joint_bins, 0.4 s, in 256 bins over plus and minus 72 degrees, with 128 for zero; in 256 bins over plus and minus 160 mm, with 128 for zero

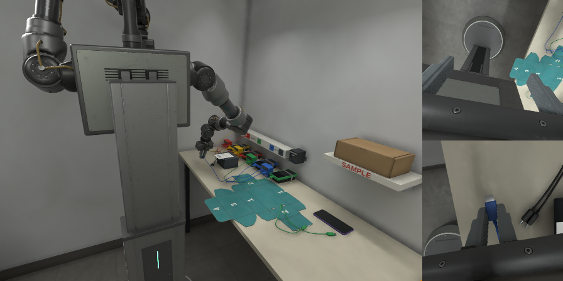R joints 12 49 -24 89 -58 -40 80, 466 -449 71, 31 1 -95, 7 -100 1, 15. L joints 162 -3 -103 112 -31 57 -130, 261 -58 639, 0 0 -100, 0 -100 0, 110. Torso joints 913. Base. Camera -791 99 653, 85 -41 -32, -43 -90 3

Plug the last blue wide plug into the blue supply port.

104 149 145 165 106 120 209 0 128 128 128 128 128 128 128 255 128 128 128 128
